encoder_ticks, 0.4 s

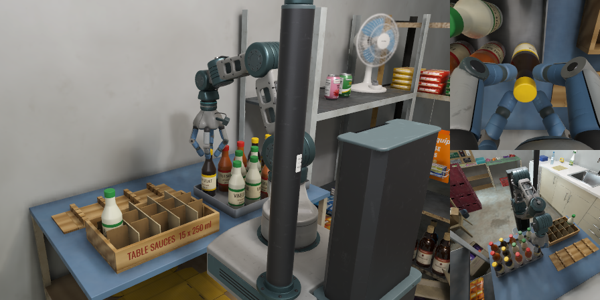R joints 45 -45 15 100 0 65 -46, 554 -118 175, -1 0 -100, 69 72 -1, 35, tips 0 -27 157, 27 0 157, 0 27 157, -27 0 157. Torso joints 589. Base. Camera -469 641 613, 73 -60 -32, -63 -78 1
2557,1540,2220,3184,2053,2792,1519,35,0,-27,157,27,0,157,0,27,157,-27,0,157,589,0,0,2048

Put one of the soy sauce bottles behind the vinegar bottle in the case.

2557,1538,2223,3192,2053,2780,1521,24,0,-19,155,17,0,154,0,18,154,-17,0,154,589,0,0,2048
